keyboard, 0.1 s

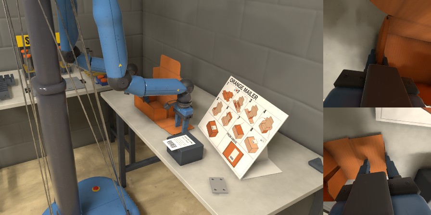R 115 707 1211, -4 100 6, 53 7 -84, 47. L -71 703 1512, 36 91 23, 54 0 -84, 14. Base. Camera 725, 1 44 90, 100 -3 0

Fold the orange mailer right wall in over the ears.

R> a2 r7 w1 x1 L> x2
